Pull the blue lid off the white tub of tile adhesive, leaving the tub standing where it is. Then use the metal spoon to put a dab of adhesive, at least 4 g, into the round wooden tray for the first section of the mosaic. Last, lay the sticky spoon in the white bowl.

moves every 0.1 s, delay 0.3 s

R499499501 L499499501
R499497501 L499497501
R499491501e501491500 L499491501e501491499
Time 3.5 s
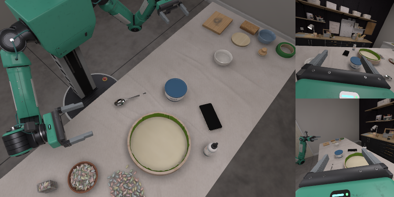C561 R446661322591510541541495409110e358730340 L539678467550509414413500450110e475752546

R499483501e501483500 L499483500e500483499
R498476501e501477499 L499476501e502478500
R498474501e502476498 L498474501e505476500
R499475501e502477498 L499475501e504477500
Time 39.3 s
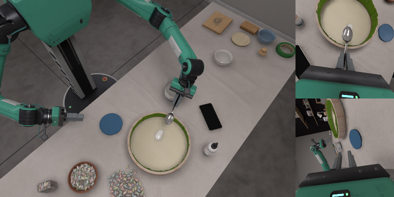C561 R423717346591539513461592495020e294724379 L535718368477590463407491534008e518682480

L524499549500483500500
L525500548500483501500
L525499547500483501500
L525499546500483500500
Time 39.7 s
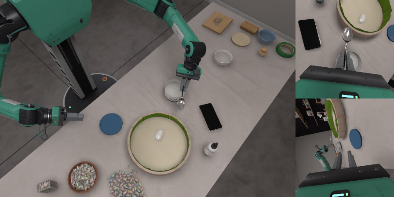C561 R423717346591539513461592495020e294724379 L548718392490590457401491506008e522684503

L525500545500483500500
L525500545500482500500e496499536
L525500544500482500500
L525499543499483500500
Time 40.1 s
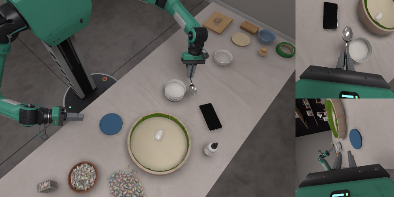C561 R423716346591539513461592495020e294724379 L558718410499589455402491483008e522683522

L526499542499483500500
L526500541500483500500
L527501540500483499500
L527503540500484499500
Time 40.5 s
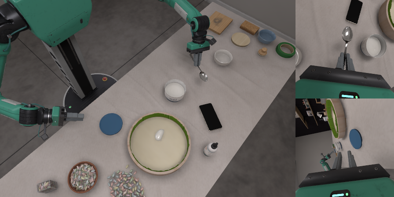C561 R423716346591539513461592495020e294724379 L571718431513589456412490454008e520681538

L528506540500485500500
L529510539500486500500
L529513539500487500500
L528515537500488499500
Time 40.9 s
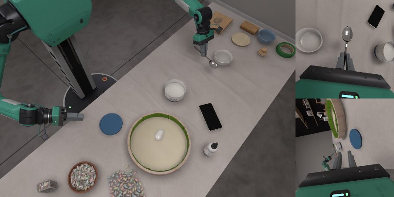C561 R423716346591539513461592495020e294724378 L582720447522589460424490436008e517678548

L523512531500491499500
L516509523500493500500
L508504512
hold
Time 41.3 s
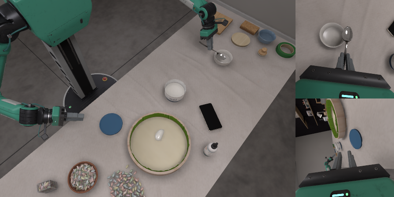C561 R423716346591539513461592495020e294724378 L596727465530589465438490422008e515677552

L499498500500500499500
hold
hold
hold
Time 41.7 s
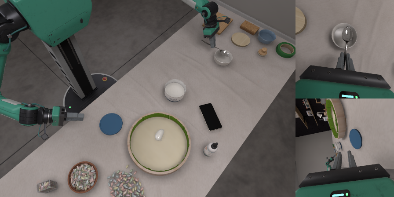C561 R423716346591539513461592495020e294724378 L599728468531589465441490420008e515677553

hold
L498499499
L498499498
hold
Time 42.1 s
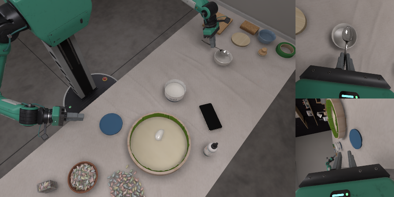C561 R423716346591539513461592495020e294724378 L599728468531588465441490420008e515677553

hold
L498498500
hold
L499500500
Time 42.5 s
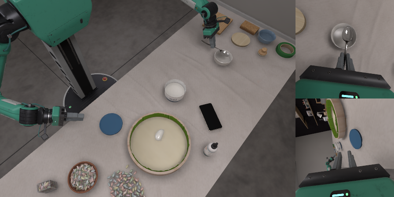C561 R423716346591539513461592495020e294724378 L598728467531589466441490420008e515677553

L501503500501500502500
L503506499503500503500
L505509499504500504500
L506510499504499505500
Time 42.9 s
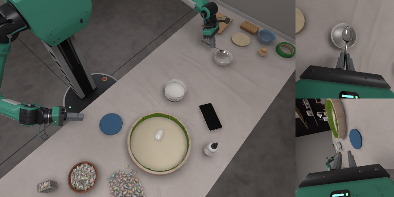C561 R423716346591539513461592495020e294724378 L599729467530589466441489420008e516678552

L506511499504499505500
L506510499504500505500
L504507499503500503500
L502503500502500502500
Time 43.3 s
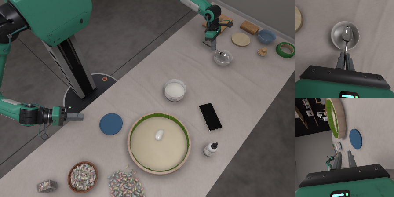C561 R423716346591539513461592495020e294724378 L602734466523593472442490419008e518680544

hold
hold
hold
hold
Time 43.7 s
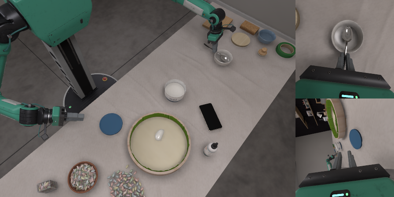C561 R423716346591539513461592495020e294724379 L603737466519595475442490419008e519681539

L499499500500500500528
hold
hold
hold
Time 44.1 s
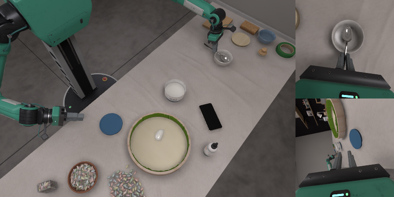C561 R423716346591539513461592495020e294724379 L603737466519595475442490419008e519681539

L498496501
L497489502
L495480504
L492472506
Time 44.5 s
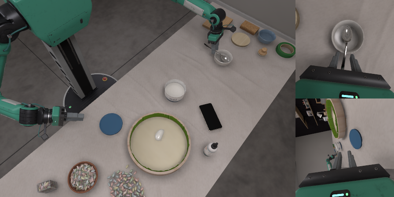C561 R423716346591539513461592495020e294724379 L603737466519595475442490419036e519681539

L486467508500500500514
L479465509
L474465509500500500518
L471466509
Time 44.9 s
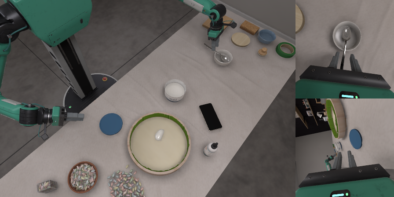C561 R423716346591539513461592495020e294724379 L600725469520595475443490419046e519676545

L473469508500500500506
L479476506
L487485503500501501500
L494493501
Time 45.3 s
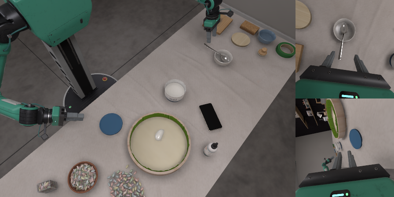C561 R423716346591539513461592495020e294724378 L590713472521595475443491418070e516669556

hold
hold
hold
hold
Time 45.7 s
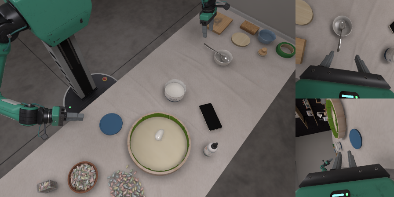C561 R423716346591539513461592495020e294724378 L585707473520595475442490419070e515667559

hold
hold
hold
hold
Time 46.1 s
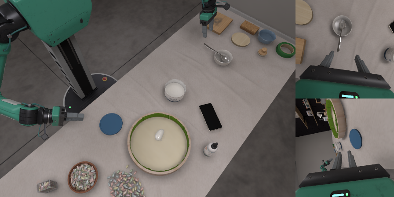C561 R423716346591539513461592495020e294724378 L585707473520595475442490419070e515667559

hold
hold
hold
hold
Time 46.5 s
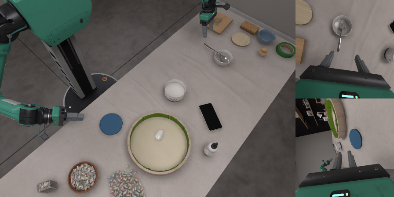C561 R423716346591539513461592495020e294724378 L586707473520595475442490419070e515668559

hold
hold
hold
hold
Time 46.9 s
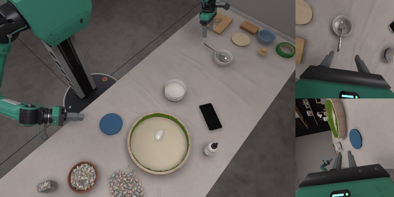C561 R423716346591539513461592495020e294724378 L586707473520595475442490419070e515668559

hold
hold
hold
hold
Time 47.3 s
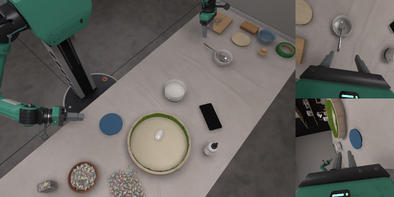C561 R423716346591539513461592495020e294724378 L586707473520595475442490419070e515668559

done
